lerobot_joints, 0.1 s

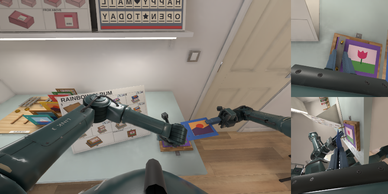R joints 73 48 -117 42 1 101 -38, 460 -312 110, -21 96 -20, 3 -20 -98, 3. L joints 75 -3 -106 95 -134 88 112, 408 -80 49, 48 7 -87, 11 -99 -1, 18. Torso joints 433. Base. Head 4 39. Camera 115 6 552, 78 5 -63, 7 -100 0
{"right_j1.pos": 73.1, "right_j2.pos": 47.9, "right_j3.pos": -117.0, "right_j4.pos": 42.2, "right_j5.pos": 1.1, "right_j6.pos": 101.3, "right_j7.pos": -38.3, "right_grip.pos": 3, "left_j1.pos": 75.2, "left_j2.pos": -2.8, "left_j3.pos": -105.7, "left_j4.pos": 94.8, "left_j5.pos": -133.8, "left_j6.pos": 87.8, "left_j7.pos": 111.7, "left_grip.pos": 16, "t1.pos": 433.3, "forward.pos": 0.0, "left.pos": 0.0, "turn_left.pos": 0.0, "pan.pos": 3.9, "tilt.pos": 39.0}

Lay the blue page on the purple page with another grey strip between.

{"right_j1.pos": 73.1, "right_j2.pos": 47.9, "right_j3.pos": -117.0, "right_j4.pos": 42.2, "right_j5.pos": 1.1, "right_j6.pos": 101.4, "right_j7.pos": -38.3, "right_grip.pos": 0, "left_j1.pos": 74.1, "left_j2.pos": -3.0, "left_j3.pos": -106.7, "left_j4.pos": 93.8, "left_j5.pos": -135.0, "left_j6.pos": 86.7, "left_j7.pos": 111.9, "left_grip.pos": 8, "t1.pos": 433.3, "forward.pos": -0.1, "left.pos": 0.2, "turn_left.pos": 0.0, "pan.pos": 3.9, "tilt.pos": 38.9}
